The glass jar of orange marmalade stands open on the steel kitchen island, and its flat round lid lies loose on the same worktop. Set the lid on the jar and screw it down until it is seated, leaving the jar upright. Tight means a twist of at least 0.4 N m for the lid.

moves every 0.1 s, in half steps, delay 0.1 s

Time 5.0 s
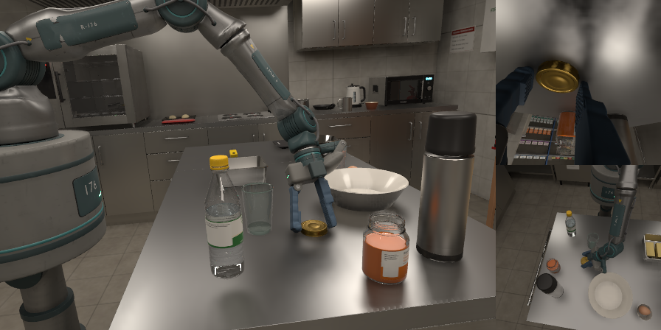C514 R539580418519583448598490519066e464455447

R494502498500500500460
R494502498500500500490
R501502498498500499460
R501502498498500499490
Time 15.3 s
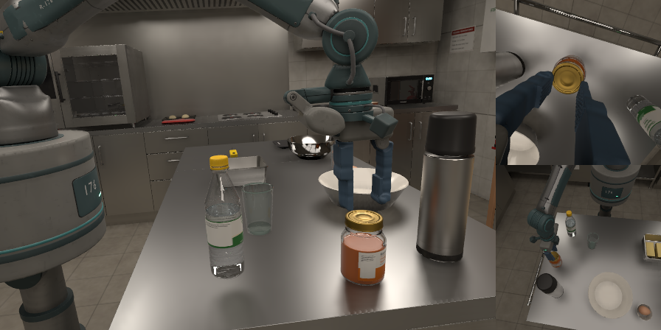C514 R537551375497600498402497480040e457448406

R500502496500468511500
hold
hold
R494498504500500500500
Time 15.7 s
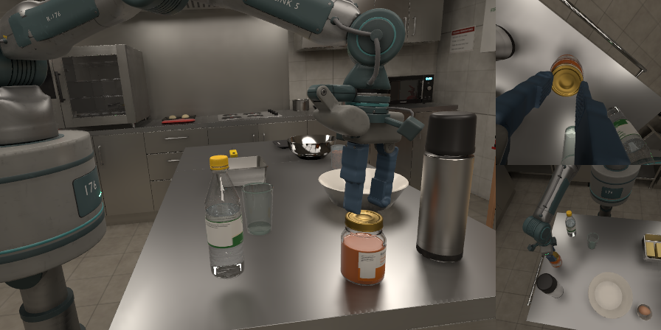C514 R537552374491599496408490461040e459453406

R497498503
hold
hold
R496504500
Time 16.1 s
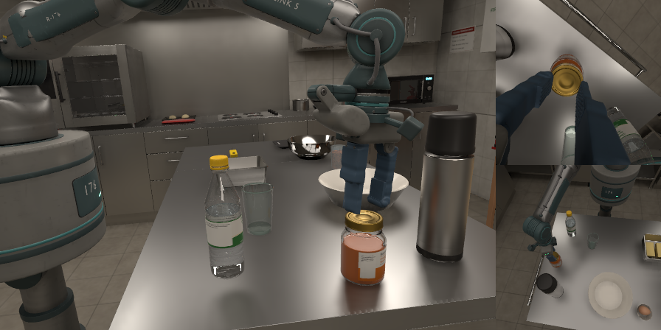C514 R537552374490599496409490461040e459454406

R494512499498500499500
R494516499
R497512503500504500500
R496510505500516500500
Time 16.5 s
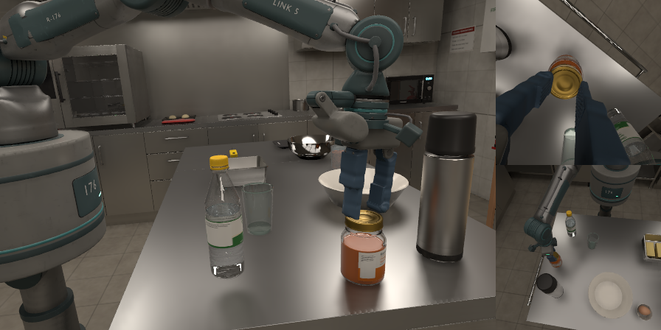C514 R537555374490599496408490461040e459455406

R495512507499534502500
R493516512499560502500
R493522517498584504500
R496524520500600504500
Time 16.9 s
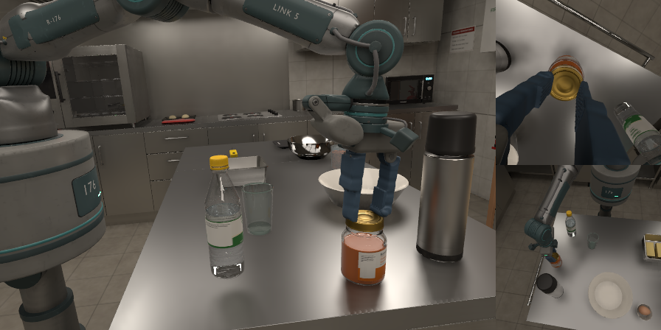C514 R537555375491600499401491491040e459457406

R499528522502610505500
R503532519502612505500
R504534517502612505500
R504538515504614506500
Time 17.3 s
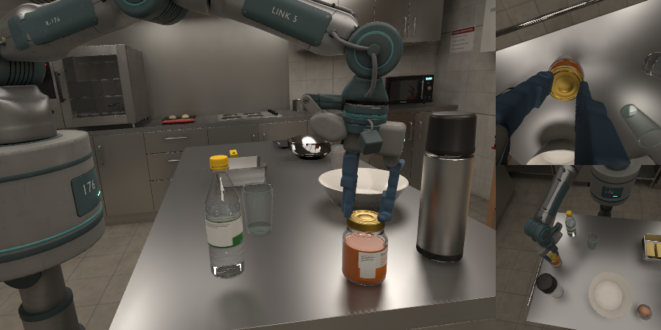C514 R539555379494600506423491563040e460458405

R508540512505614504500
R508544508505612504500
R509546504507612503500
R508548501507614503500
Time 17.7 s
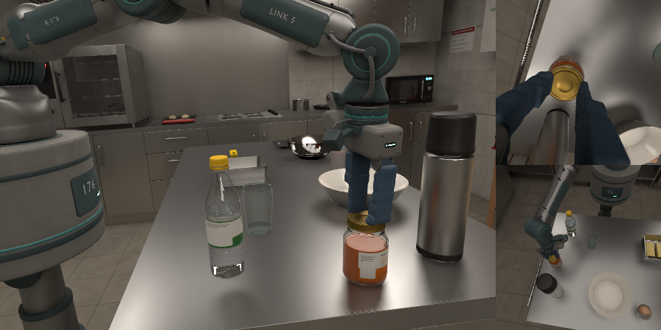C514 R542556381500600508491492599040e459457405

R508550497508614501500
R505554493508612501500
R504556491508612501500
R501556487507612499500
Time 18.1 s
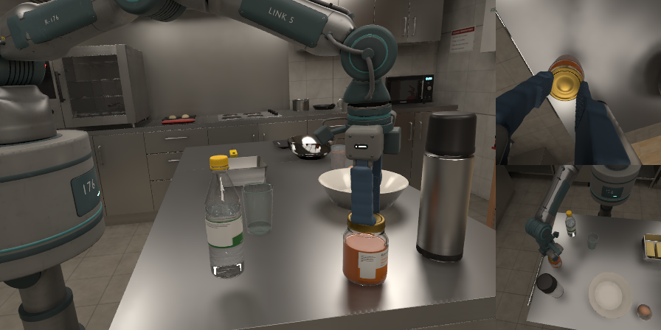C514 R546556380507600505566491575040e459457405

R497556486507612499500
R494556484506612496500
R490556483504612495500
R486556483503612497500
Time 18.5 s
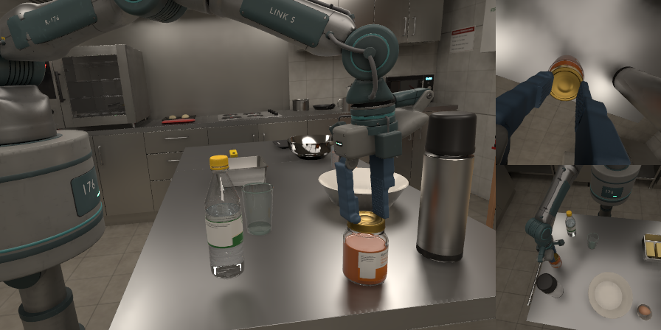C514 R548556376510600499599490505040e459456406

R483556484503610497500
R481556488502598496500
R482556492499578497500
R484556497497546497500
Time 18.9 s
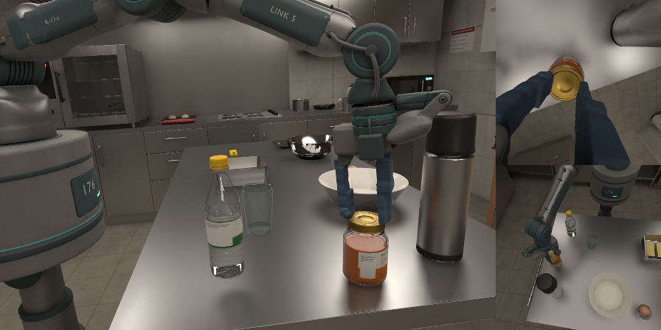C514 R547556372508600494577490437040e459457405

R487556501497518497500
hold
hold
R490564502496504498500
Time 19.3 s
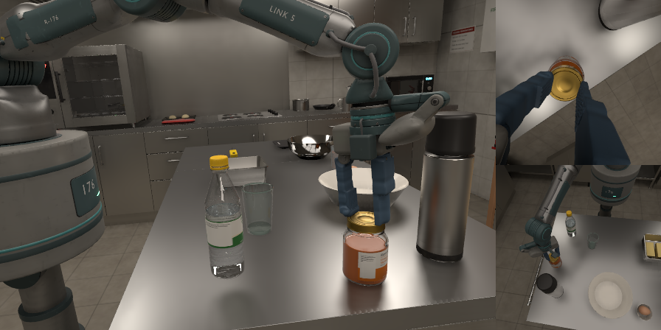C514 R546556372507600493568490427040e459457405

R490572502496510498500
R488574502496518498500
R487574499496526498500
R487574499496532498500
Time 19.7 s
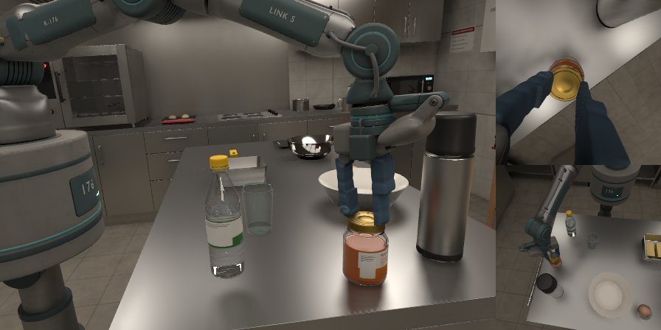C514 R546556371506600493562491422040e460458405

R487574501496534498500
R487574501496534500500
R487574501496532500500
R489574500496528500500
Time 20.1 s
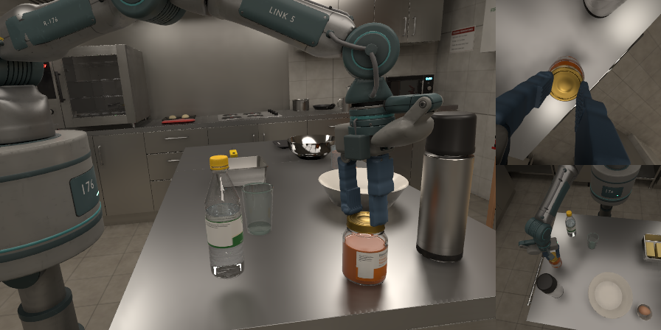C514 R545556371504600492543491410040e460459405

R489574500494524499500
R489574500494516499500
R491574501
hold
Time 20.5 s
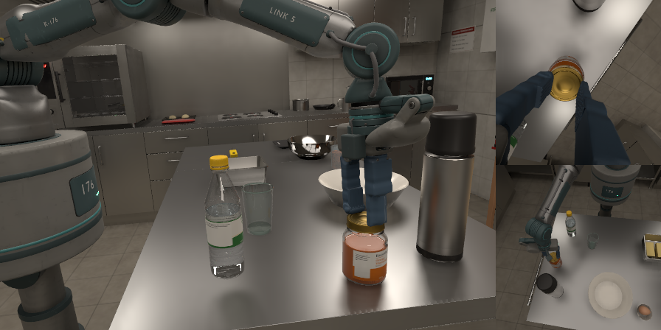C514 R544556371504600492532491406040e460458405

hold
R491552501496504500500
R491530501
R493504501
R491478501496502498510
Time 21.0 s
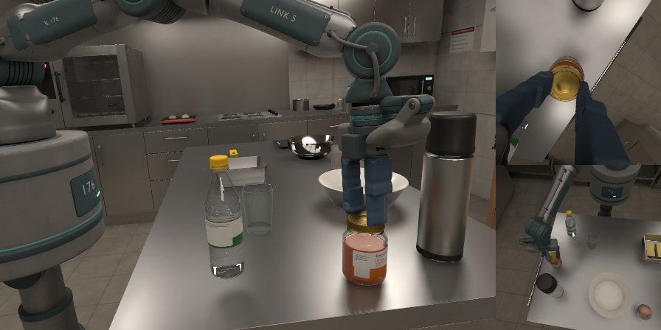C514 R544556371503600492532491406040e459456406

R488456503501498487500
R481436503507496475529
R473436506510492467500
R472444505509490463526
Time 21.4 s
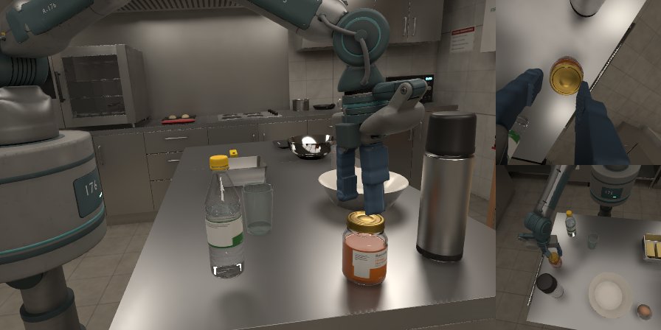C514 R542548371514599495532490406070e452437405

R473452506507490464500
R474454504503490467500
R474456504499492471500
R474456504497494477500
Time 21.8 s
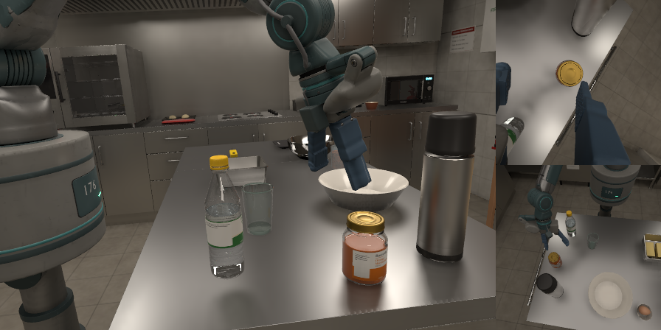C514 R537538372539592500536485408090e441420404

R474456504493494480500
R475458502493494482500
R475462502494494484500
R480464502495496487500
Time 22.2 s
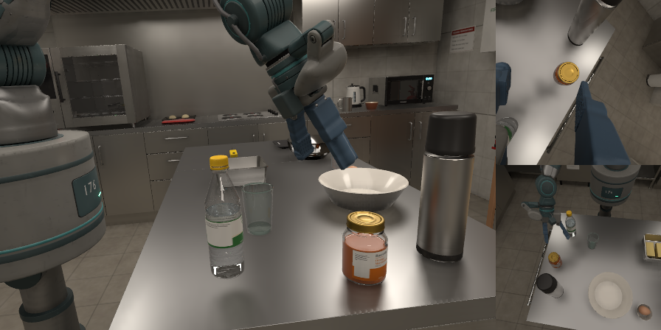C514 R532529372552586498537476410090e433411405

R483470504493496491500
R486476503494498493500
hold
hold
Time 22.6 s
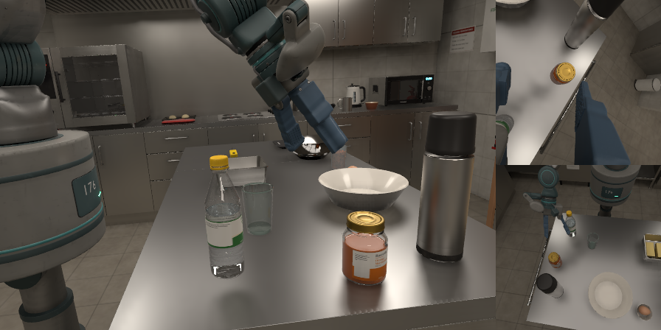C514 R529524372557582496537470412090e429407406

R497498501
hold
hold
hold
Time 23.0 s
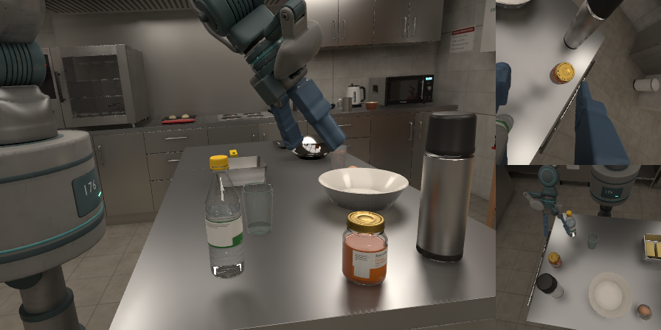C514 R529524372557582496537470412090e429407406

hold
hold
hold
hold
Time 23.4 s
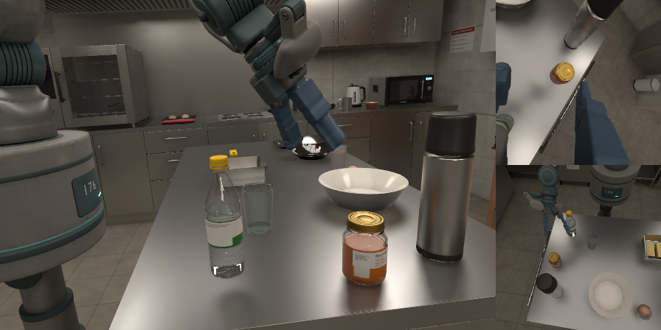C514 R529524372557582496537470412090e429407406

hold
hold
hold
hold
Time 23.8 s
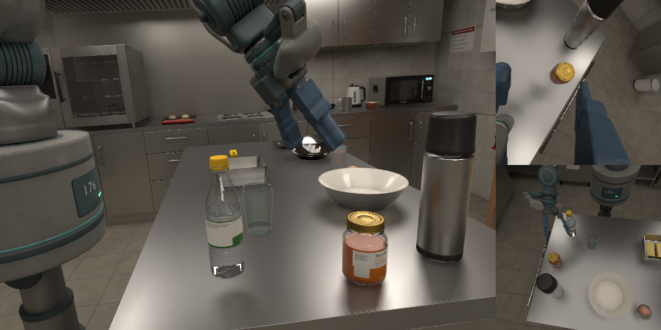C514 R529524372557582496537470412090e429407406

done
